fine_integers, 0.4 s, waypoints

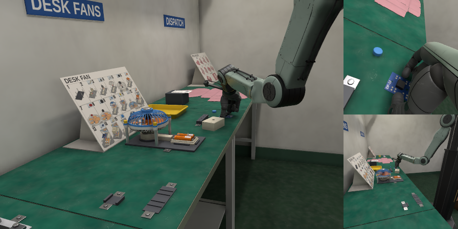R 433 -518 798, 15 -4 -99, -15 -99 1, 22, tips 22 27 129, 23 84 131, 8 52 83, -14 48 74. Base. Camera 180 750 1156, 38 -89 -25, -92 -38 -6
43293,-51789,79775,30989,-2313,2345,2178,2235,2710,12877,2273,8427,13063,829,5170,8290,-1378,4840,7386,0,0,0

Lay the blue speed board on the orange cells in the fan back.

43293,-51789,81175,30973,-2314,2341,676,2219,3096,12777,2341,8008,12900,820,5283,7836,-1381,5025,6984,0,0,-4
